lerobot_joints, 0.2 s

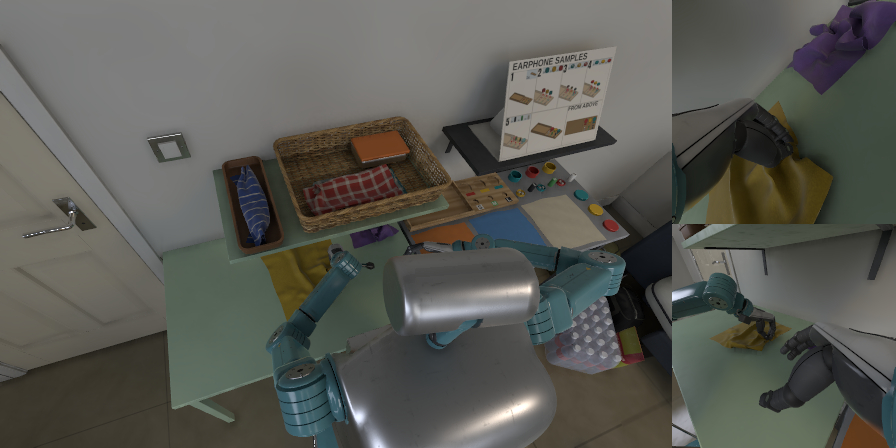R joints 41 83 -65 121 127 -22 -15, 371 -213 131, -24 66 -71, 93 38 4, 69, tips 15 4 124, 21 89 126, 4 89 125. L joints 41 5 -56 88 -3 -80 57, 520 4 16, 2 0 -100, -100 0 -2, 0, tips 13 -45 121, 20 -56 124, 4 -55 123. Torso joints 269. Base. Camera -12 260 1095, 53 -24 -81, -33 -94 6
{"right_j1.pos": 41.0, "right_j2.pos": 82.6, "right_j3.pos": -64.9, "right_j4.pos": 120.6, "right_j5.pos": 126.7, "right_j6.pos": -21.8, "right_j7.pos": -14.7, "right_grip.pos": 72, "right_thumb_x.pos": 15.2, "right_thumb_y.pos": 4.5, "right_thumb_z.pos": 124.1, "right_index_x.pos": 21.4, "right_index_y.pos": 88.8, "right_index_z.pos": 125.6, "right_middle_x.pos": 3.9, "right_middle_y.pos": 89.1, "right_middle_z.pos": 125.4, "left_j1.pos": 40.7, "left_j2.pos": 5.4, "left_j3.pos": -56.3, "left_j4.pos": 88.1, "left_j5.pos": -2.7, "left_j6.pos": -79.9, "left_j7.pos": 57.0, "left_grip.pos": 0, "left_thumb_x.pos": 13.4, "left_thumb_y.pos": -45.0, "left_thumb_z.pos": 121.2, "left_index_x.pos": 19.7, "left_index_y.pos": -55.9, "left_index_z.pos": 124.1, "left_middle_x.pos": 3.8, "left_middle_y.pos": -54.6, "left_middle_z.pos": 123.2, "t1.pos": 269.5, "forward.pos": 0.0, "left.pos": 0.0, "turn_left.pos": 0.0}

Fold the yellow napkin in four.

{"right_j1.pos": 41.0, "right_j2.pos": 82.6, "right_j3.pos": -64.9, "right_j4.pos": 120.6, "right_j5.pos": 126.7, "right_j6.pos": -21.8, "right_j7.pos": -14.7, "right_grip.pos": 73, "right_thumb_x.pos": 15.2, "right_thumb_y.pos": 4.1, "right_thumb_z.pos": 124.1, "right_index_x.pos": 21.3, "right_index_y.pos": 88.4, "right_index_z.pos": 125.6, "right_middle_x.pos": 3.9, "right_middle_y.pos": 88.9, "right_middle_z.pos": 125.4, "left_j1.pos": 41.0, "left_j2.pos": 5.3, "left_j3.pos": -56.0, "left_j4.pos": 89.2, "left_j5.pos": -2.5, "left_j6.pos": -81.3, "left_j7.pos": 56.6, "left_grip.pos": 0, "left_thumb_x.pos": 18.6, "left_thumb_y.pos": -66.9, "left_thumb_z.pos": 110.1, "left_index_x.pos": 19.7, "left_index_y.pos": -37.9, "left_index_z.pos": 115.9, "left_middle_x.pos": 4.3, "left_middle_y.pos": -48.9, "left_middle_z.pos": 120.7, "t1.pos": 269.6, "forward.pos": -0.1, "left.pos": 0.0, "turn_left.pos": 0.0}
